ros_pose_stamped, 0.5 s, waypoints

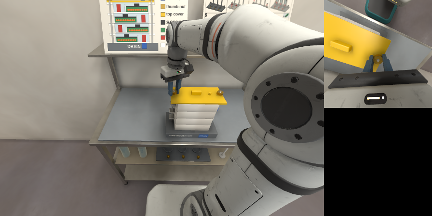R 450 110 258, 0 0 -100, -47 88 0, 25. Base. Head 1 43. Camera 7 152 572, 73 2 -68, 2 -100 0
pose: {position: {x: 0.4498, y: 0.1097, z: 0.2578}, orientation: {x: 0.242, y: -0.970, z: 0.000, w: 0.001}}
gripper: {position: 0.0252}
base: {forward: 0.0000, left: 0.0000, turn_left: 0.000}
head: {pan: 0.025, tilt: 0.752}

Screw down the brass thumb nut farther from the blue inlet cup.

pose: {position: {x: 0.4500, y: 0.1097, z: 0.2590}, orientation: {x: 0.526, y: -0.850, z: 0.000, w: 0.000}}
gripper: {position: 0.0402}
